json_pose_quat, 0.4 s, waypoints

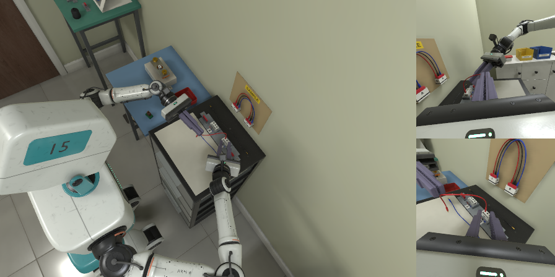R 589 -49 68, 61 62 -50, 71 -70 0, 24. L 510 35 133, 18 -98 -11, -98 -18 0, 3. Base. Camera 191 -350 1128, 30 31 -90, 83 -56 8
{"right": {"position": [0.589, -0.049, 0.068], "rotation": [0.196, -0.798, -0.333, -0.463], "gripper": 0.024}, "left": {"position": [0.510, 0.035, 0.133], "rotation": [0.427, 0.572, -0.476, 0.514], "gripper": 0.003}, "base": [0.000, 0.000, 0.000]}

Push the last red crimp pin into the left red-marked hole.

{"right": {"position": [0.579, -0.059, 0.074], "rotation": [0.196, -0.798, -0.333, -0.461]}, "left": {"position": [0.510, 0.034, 0.133], "gripper": 0.006}}
